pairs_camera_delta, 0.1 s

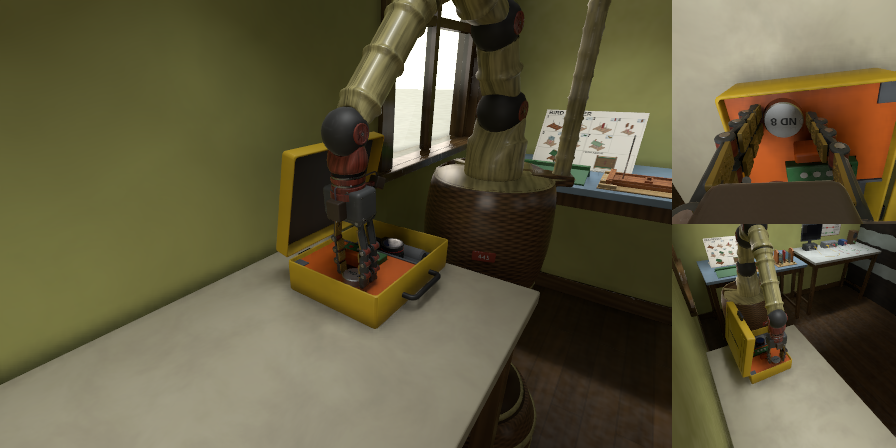R 37 92 733, 8 90 42, -72 -24 65, 60. Base. Camera 454, -2 -92 -38

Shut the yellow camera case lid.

position x=+0 y=-2 z=-1 rotation rx=+0.0 ry=+0.0 rz=+0.1
